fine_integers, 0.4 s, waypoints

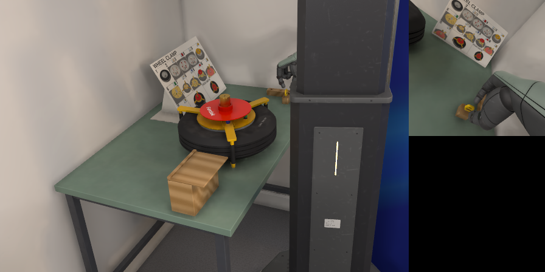R 653 166 826, 0 0 -100, 42 91 0, 9, tips 20 36 149, 21 77 150, 8 52 90, -14 48 80. Base. Camera -1329 93 1647, 86 21 -47, 19 -98 -8
65279,16642,82587,-6816,-30634,-2,942,1965,3606,14857,2104,7675,15007,818,5241,8977,-1360,4847,7965,0,0,0

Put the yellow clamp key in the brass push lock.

65125,17365,80874,-6839,-30722,-12,963,1952,3598,14861,2095,7714,15013,765,5234,8970,-1361,4880,7966,12,-3,0
